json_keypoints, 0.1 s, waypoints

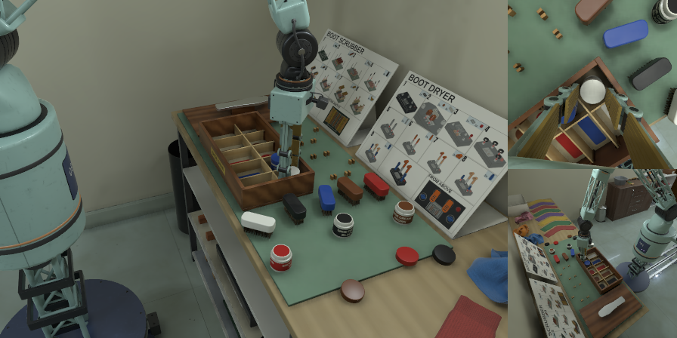R 692 -180 880, 0 0 -100, -71 -70 0, 56. Base. Camera 229 -1028 1525, 32 76 -56, 92 -39 0
{"arm": {"points": [692.3, -179.9, 1000.2, 719.0, -153.2, 880.1, 665.3, -206.6, 880.2]}, "base": [0.0, 0.0, 0.000]}

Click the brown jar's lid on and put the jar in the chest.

{"arm": {"points": [692.8, -181.7, 1030.5, 719.5, -155.0, 910.5, 665.8, -208.4, 910.6]}, "base": [-0.5, -0.1, 0.000]}
